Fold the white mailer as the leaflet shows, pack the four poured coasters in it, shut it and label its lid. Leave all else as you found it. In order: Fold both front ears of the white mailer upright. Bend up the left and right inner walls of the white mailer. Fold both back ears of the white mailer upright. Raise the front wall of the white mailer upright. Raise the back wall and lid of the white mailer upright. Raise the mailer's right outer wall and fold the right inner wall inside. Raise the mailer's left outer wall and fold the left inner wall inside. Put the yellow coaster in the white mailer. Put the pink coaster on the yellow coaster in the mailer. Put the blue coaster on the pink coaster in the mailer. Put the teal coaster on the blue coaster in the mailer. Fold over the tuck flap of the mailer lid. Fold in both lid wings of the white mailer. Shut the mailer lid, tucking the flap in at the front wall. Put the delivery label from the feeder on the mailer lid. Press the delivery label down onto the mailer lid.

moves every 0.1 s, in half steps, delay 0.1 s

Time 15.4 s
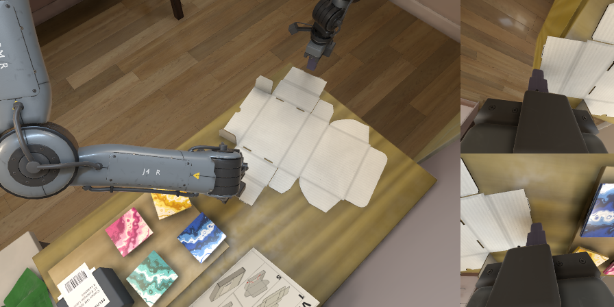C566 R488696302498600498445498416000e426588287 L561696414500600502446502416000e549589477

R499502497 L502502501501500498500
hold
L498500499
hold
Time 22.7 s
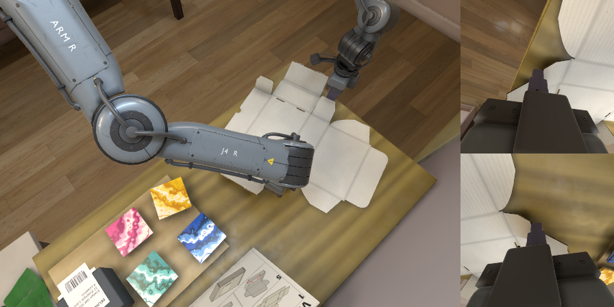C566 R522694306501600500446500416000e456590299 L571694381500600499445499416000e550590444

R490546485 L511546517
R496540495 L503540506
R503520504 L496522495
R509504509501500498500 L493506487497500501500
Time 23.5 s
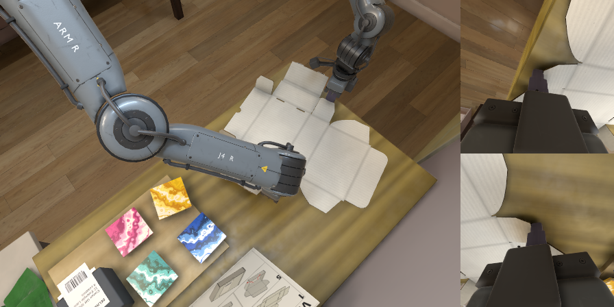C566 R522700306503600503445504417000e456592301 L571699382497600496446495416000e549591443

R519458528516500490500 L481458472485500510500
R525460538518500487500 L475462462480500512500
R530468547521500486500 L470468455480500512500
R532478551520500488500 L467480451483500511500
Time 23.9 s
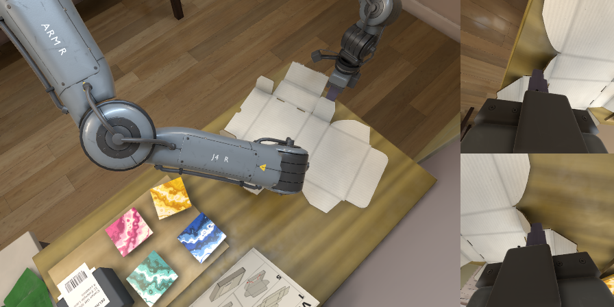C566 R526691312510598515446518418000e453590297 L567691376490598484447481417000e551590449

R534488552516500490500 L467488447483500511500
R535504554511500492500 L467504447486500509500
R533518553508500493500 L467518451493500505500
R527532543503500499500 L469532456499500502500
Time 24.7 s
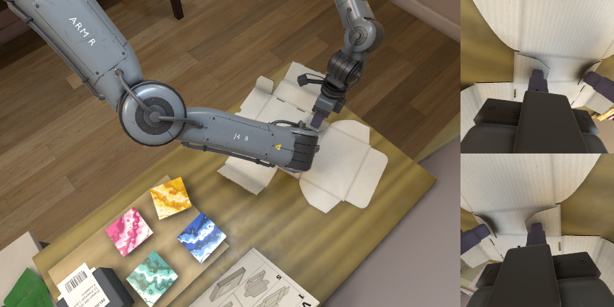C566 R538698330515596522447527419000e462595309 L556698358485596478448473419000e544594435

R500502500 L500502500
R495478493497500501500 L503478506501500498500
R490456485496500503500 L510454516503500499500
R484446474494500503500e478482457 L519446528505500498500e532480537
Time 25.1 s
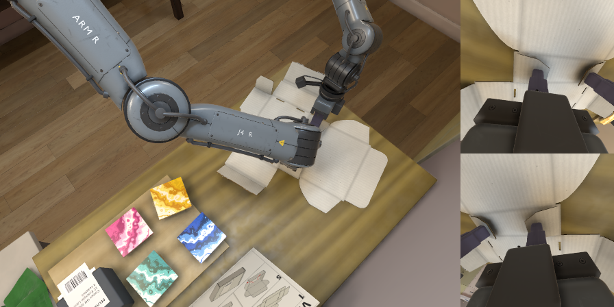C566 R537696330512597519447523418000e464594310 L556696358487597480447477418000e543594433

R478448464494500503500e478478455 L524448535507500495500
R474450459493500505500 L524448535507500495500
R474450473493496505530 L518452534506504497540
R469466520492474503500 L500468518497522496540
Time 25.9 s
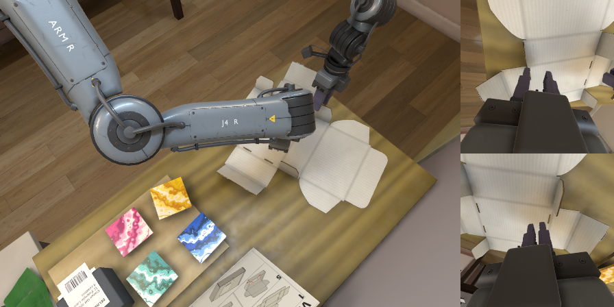C566 R524681336506599510479511403018e456590299 L555681366489597480424478439037e552589448

R447512588494440499500 L460498490482552495531
R447520585494440499500e512510520 L462504491480552494500
R445522584494440499500 L463512492480554492500
R443524583494440499500 L466522491478556491500
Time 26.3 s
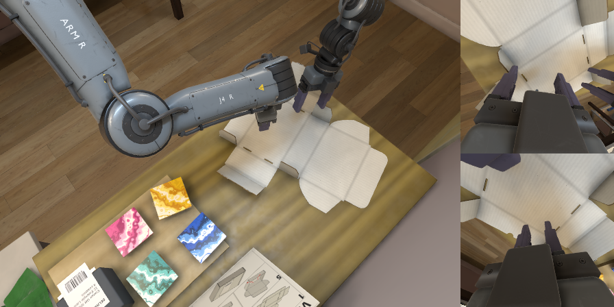C566 R512684356504600507525505403030e457593302 L547681364483594472406476477075e553588452

R443526583493440501500 L464532490477556488500e498502504
R447528583495442502500 L465540493475558487500e497504501
R452530583496444503500 L468544492474560484500e493508496
R455538582496446503500 L466546491473558483500e490512493
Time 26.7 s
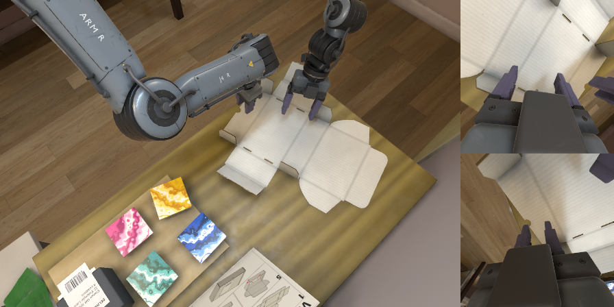C566 R500690374501600503565502424030e461597310 L540689362478590464404486523075e552589453

R462538577497452505500 L468540492473554486500
R478526547498472504500 L481526497484534492500
R493510517499490502500 L494508499494512495500
L497500496498502499500
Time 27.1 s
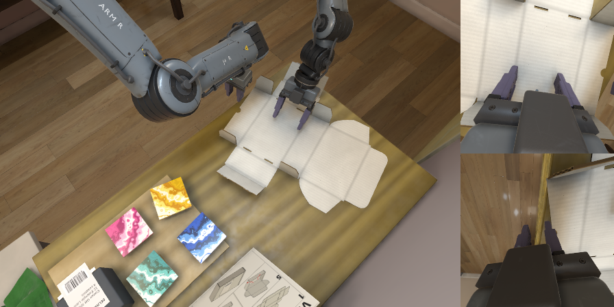C566 R494697387498600501584502445030e465600322 L535696361473587458416500554075e550591450

hold
hold
hold
R499514497 L501516498
R499528497 L501530498
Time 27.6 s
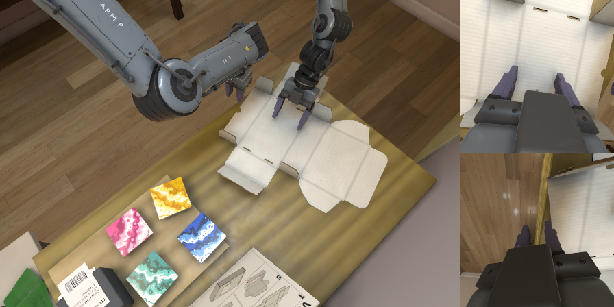C566 R494697387498600501584502445030e466600322 L534696361473587458416500554075e550591450

R497528496 L496530498
R503518499 L500522500
R505510494 L500524500
R509502491
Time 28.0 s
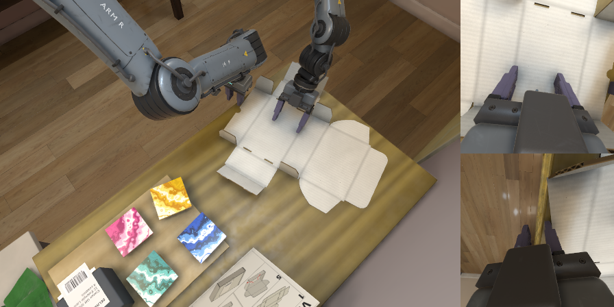C566 R494702387498600501584502445030e465601324 L534700360472586457416500554074e548593449

R515502488 L500526500
R519500485
R516492486497500496500
R516482486494500490500
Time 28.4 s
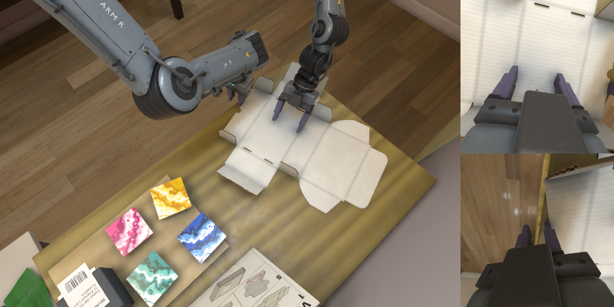C566 R495702386497600502584504446029e465601323 L534700360472586457416500554074e548593449

R515472488489500483500e506488488 L494526503
R517466489483500476500e508488489
R524464485480502469500e506490489
R532462478479502467500
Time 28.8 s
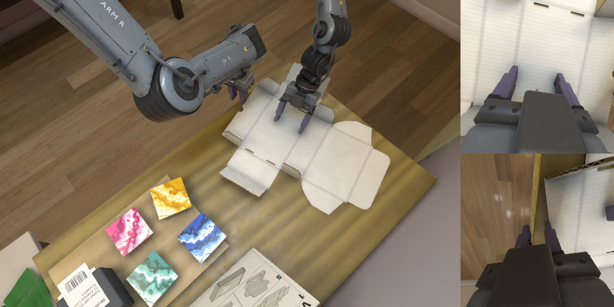C566 R497697384507600495584491446029e466600322 L536700359473586457416500554074e548593448

R541466474478500464500
R545474470478500464500
R545482470478500464500
R539484473477500466500
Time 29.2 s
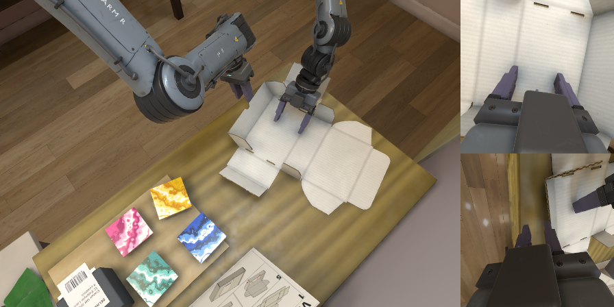C566 R503690381531593481578464449030e468598321 L536700359473586457416500554074e548593448

R535478476480502469500
R532472478485500476500
R523480483503496495500
R511494488524494515500
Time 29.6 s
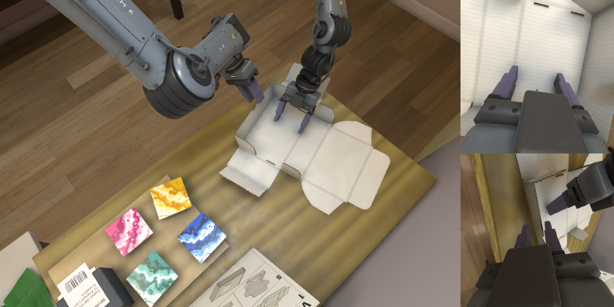C566 R512686375550581468568441456031e472595322 L536700359473586457416500554074e548593448

R508508489546490529500
R505522491562488537500
R505530491572488535500
R502526496572492531470
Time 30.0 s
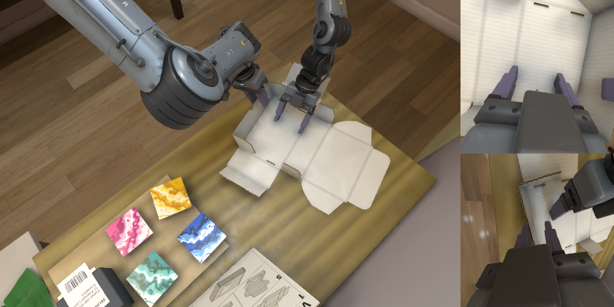C566 R514688374535594498580469448030e476582309 L536700359473586457416500554075e548593448

R499512497547496518500e476492465
hold
hold
hold
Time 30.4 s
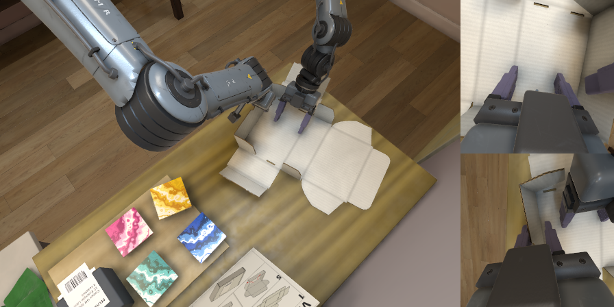C566 R515690374521593532584500446031e471579300 L536700359473586457416500554075e548593448

R500506496
hold
hold
hold
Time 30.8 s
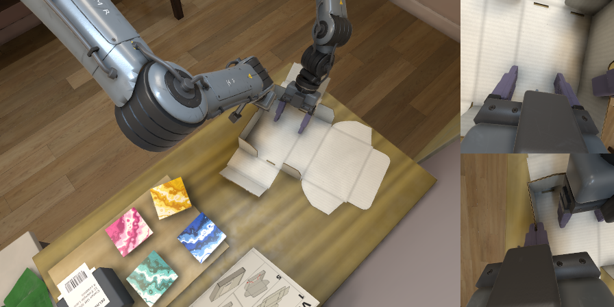C566 R516690373521593531584499446003e471578299 L536700359473586457416500554075e548593448

hold
R491514500 L489504508
R491516500 L489478508503500499500
R491518500 L498440508506500497500
L518412505511500492500
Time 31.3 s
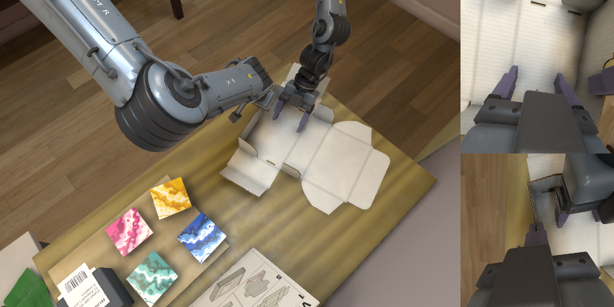C566 R516690373522593531584498446003e471578299 L534698361473587458416499554075e549593450

L536420510517500489500e538448500
L553440512521500486500
L578464514526500484500
L594488520529502484500
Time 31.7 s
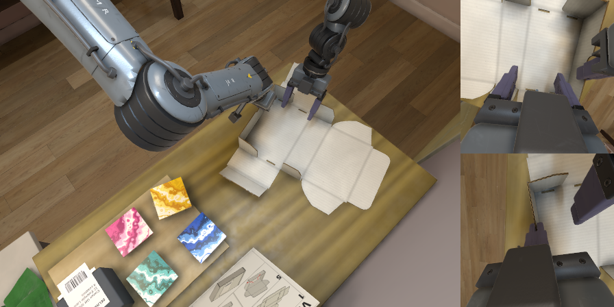C566 R516690373522593531584498446003e471578300 L542681362481593469416500554075e557583450

L594506518530502482500
L581518518530500482500
L549514510520500488500
L518506505
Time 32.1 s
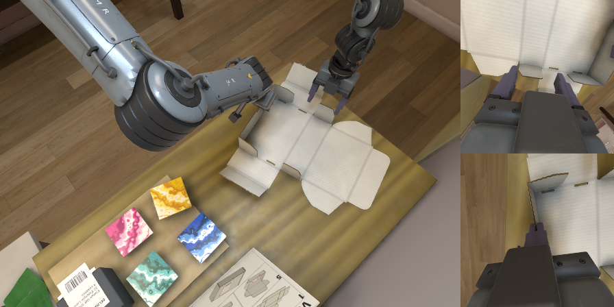C566 R516690373522593531584499446003e471578300 L561681366493599490416500554075e558577437

hold
hold
hold
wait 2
L496502503
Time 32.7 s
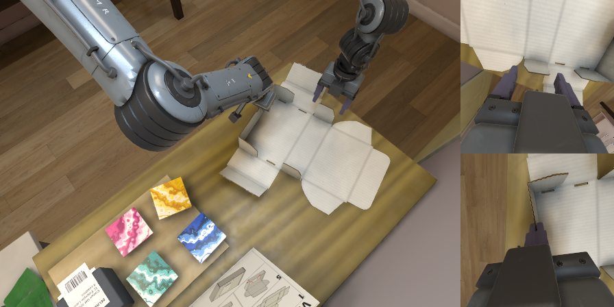C566 R516690373522593531584499446003e471578300 L564682367495600493416500554075e558577435

hold
hold
hold
R494518499 L504526497
R496518498 L509548496500498500500
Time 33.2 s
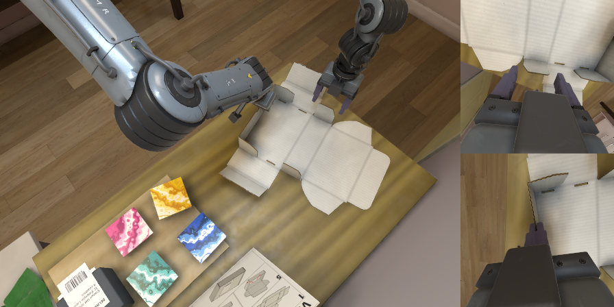C566 R516690373522593531584499446003e471578300 L564682367495600493416500554075e558577435

R497518496 L504550497
R500518496 L500538500
L487522507
L478506516
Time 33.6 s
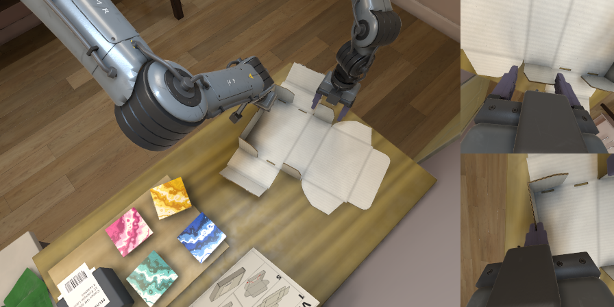C566 R516690373521593532584500446003e471578300 L565692366495600493415499553075e553581431

L476488517501500498500
L470476518
L461474523504502502500
L455476526505502503500e513488523
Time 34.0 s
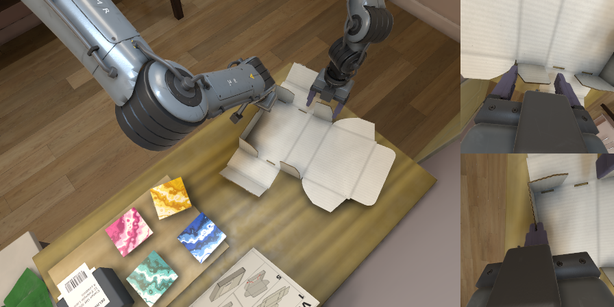C566 R516690373520593532584500446003e471578300 L560690369497600493415501553076e555581436

R497518496 L448482529505500503500
L445490532507500504500
L444502534507502504500
L448512531507502504500
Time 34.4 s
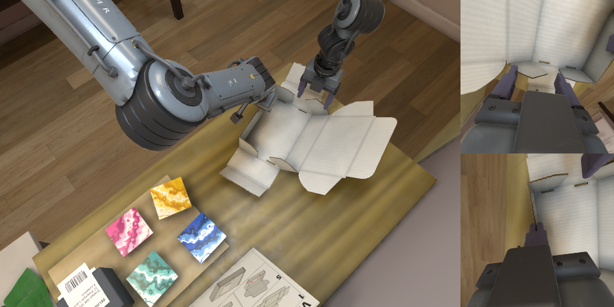C566 R516690373520593532584500446003e471578300 L552684373498600495415501553076e558579442

L453522530
L460528524
L469530520506500505500
L479530514
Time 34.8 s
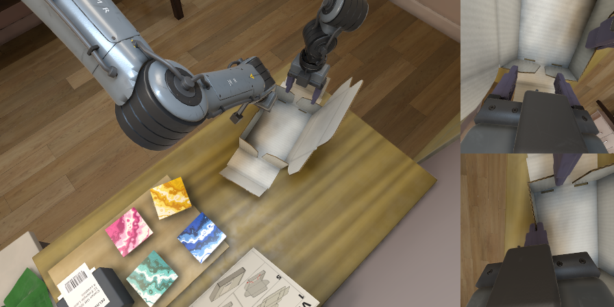C566 R516690373520593532584500446003e471578300 L544684378498600496415501553074e557581446

L491526509506502505500
hold
hold
R498500499500500500500
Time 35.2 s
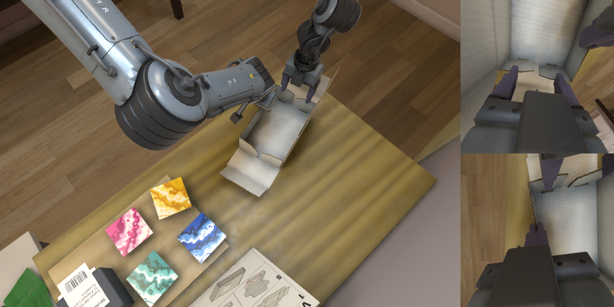C566 R516690373520593532584500446003e471578300 L541685379498600497416500554074e557582446

hold
L501520503
hold
R498500499500500500500
hold
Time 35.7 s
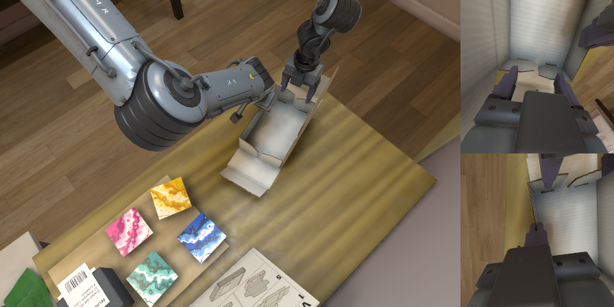C566 R516690373521593531584499446003e471578300 L541685379498600497416500554074e557582446

hold
hold
R500500500500500500517
hold
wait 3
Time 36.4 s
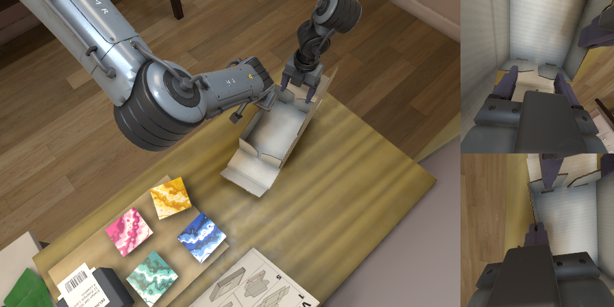C566 R516689373521593531584499446004e471578299 L541685379498600497416500554074e557582445

hold
hold
R498480495501502503500
R497448489501504503521
R488440467501516507500
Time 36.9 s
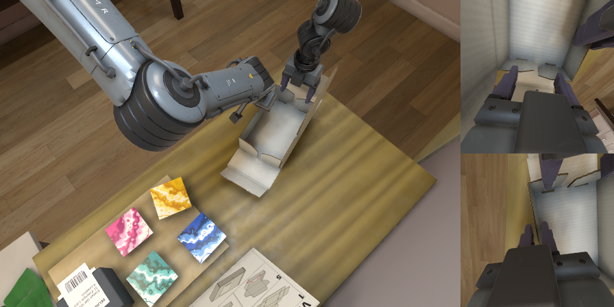C566 R516688373520593532584500446020e471577299 L541685379497600497416499554074e557582445

R471456440502534514500e462470448
R457472414503550520500e442474443
R448486401504560522500e427480441
R449494394502564522500e421482448
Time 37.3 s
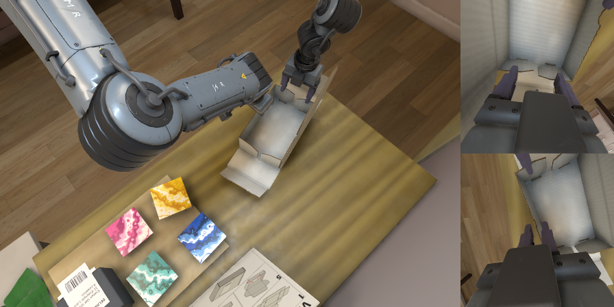C566 R510678361519594528568508428027e463570288 L541685379497600497416499554074e557582445

R452498394503566520500e421484456
R461502394504564518500e425484463
R467508395503564515500e432486471
R473512396501564512500
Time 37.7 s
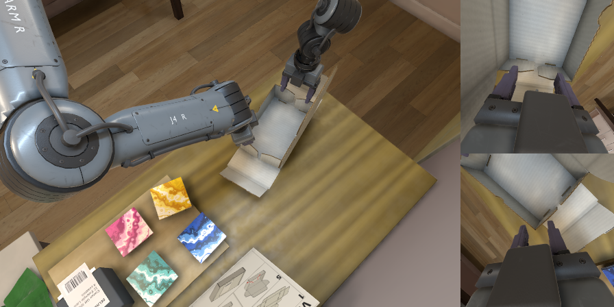C566 R500677338517596522524518405041e445567278 L541685379497600497416499554074e557582445

R479512394501562512500
R480514395501562512500
R480514395500562509500
R480528408499552511500e479502498
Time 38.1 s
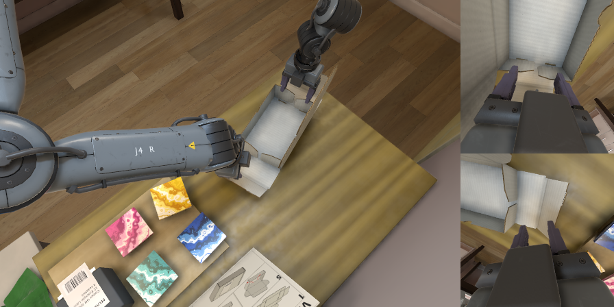C566 R495679315517597515475519405041e433565274 L541685379497600497416499554074e557582445

R483548428498536512500e508514506
R490544459497520510500e518518509
R493524483497508505500
hold
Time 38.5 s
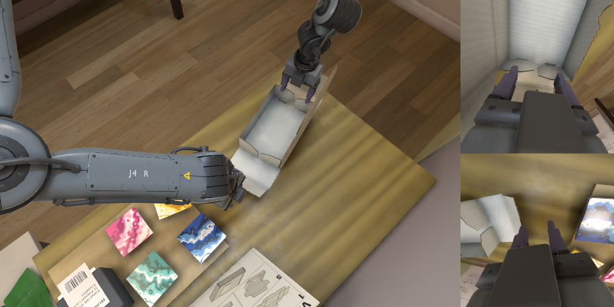C566 R492688299513599509447515416041e431567275 L541685379497600497416499554074e557582445

hold
R500502500
R500518500501500503500
R505532507505500503500
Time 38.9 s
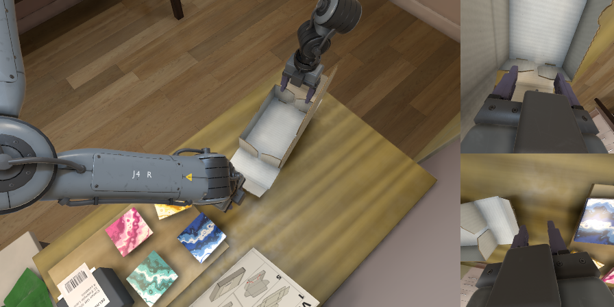C566 R491689298512599509446514417041e432567275 L541685379497600497416499554074e557582445

R524522533517498493500
R536502557528498485500
R537502555531500484500
R526518541523500487500
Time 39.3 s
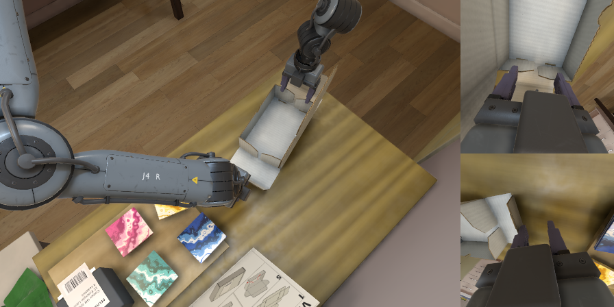C566 R497692307517596523448529420041e434572277 L541685379497600498416499554074e557582445

R514530521504500497500e522520514
R502536505483500511500
R499532497467500521500
R496524498460500524500
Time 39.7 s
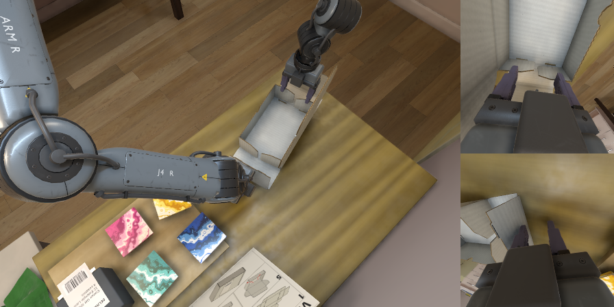C566 R499698310517595524448530420040e438576280 L541686379497600498416499554074e557582445

R501512503474500516500
R505506512491500504500
R507494513503500495500
R506478514514500487500
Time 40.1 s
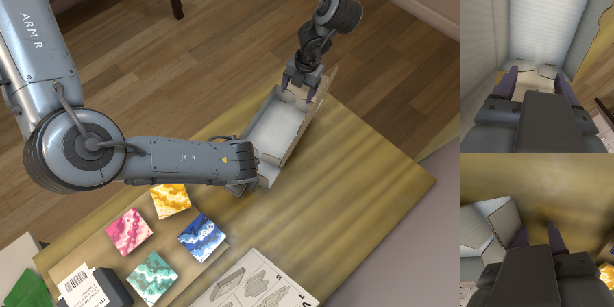C566 R499700310507600507446510416040e446578283 L542685379497600498416499554074e557582445

R509466518520502479500
R513460523522502475500e445480476
R519460533524502472500e449482480
R524462540526504468500
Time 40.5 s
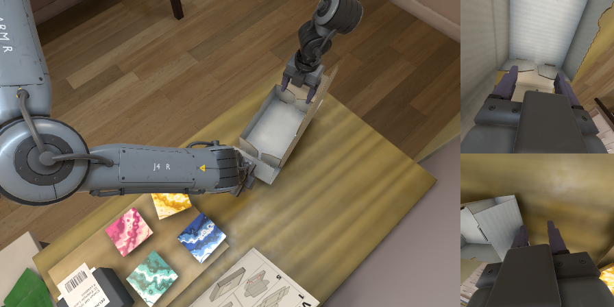C566 R501693313522595520448529420040e437575279 L542685379497600498416499554074e557582445

R530470547525506466500
R533476553522508466500
R534480556523508469500
R533484553521508473500
